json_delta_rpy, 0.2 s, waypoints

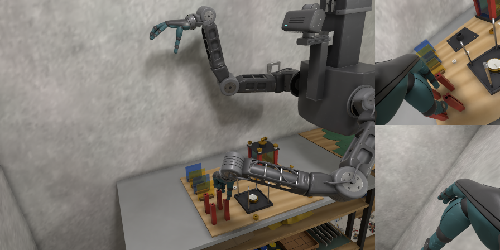R 666 -286 709, 59 -6 -80, 80 -7 59, 96, tips 15 -12 123, 21 106 124, 4 106 125, -13 107 122. L 582 82 146, 1 0 -100, 1 100 0, 18, tips 15 -24 125, 15 -70 125, 6 -44 74, -10 -40 66. Base. Camera 936 878 830, -25 -88 -39, -94 32 -10

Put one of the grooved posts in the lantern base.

{"left": {"position": {"x": 0.3, "y": -2.1, "z": -22.3}, "rotation": {"roll": 0.1, "pitch": 0.0, "yaw": 0.1}, "grip": 0.20, "thumb": {"thumb_x": -0.3, "thumb_y": 0.3, "thumb_z": 0.1}, "index": {"index_x": -0.2, "index_y": -0.5, "index_z": 0.0}, "middle": {"middle_x": -0.1, "middle_y": 0.0, "middle_z": 0.1}, "ring": {"ring_x": 0.0, "ring_y": 0.1, "ring_z": 0.1}}, "base": {"forward": -0.3, "left": 0.1, "turn_left": 0.0}}
